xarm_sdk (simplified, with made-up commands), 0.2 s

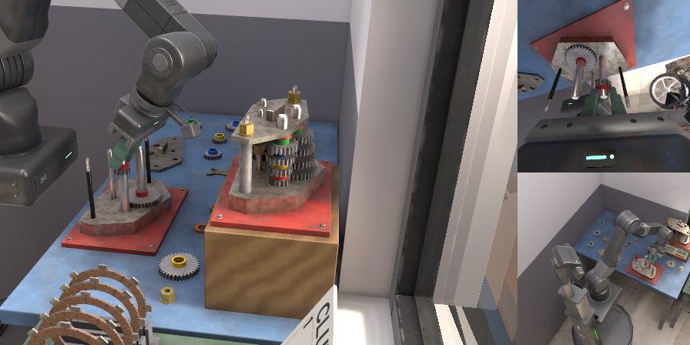R 408 -221 142, -48 13 -87, -27 -96 0, 22. Base. Camera 748 -1104 566, -10 90 -44, 99 12 3
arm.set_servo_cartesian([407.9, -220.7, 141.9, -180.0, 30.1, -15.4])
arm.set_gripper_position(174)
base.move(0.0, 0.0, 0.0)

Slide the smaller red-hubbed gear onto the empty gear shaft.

arm.set_servo_cartesian([408.4, -221.3, 102.1, -179.9, 30.2, -11.0])
arm.set_gripper_position(0)
base.move(0.1, 0.2, 0.0)
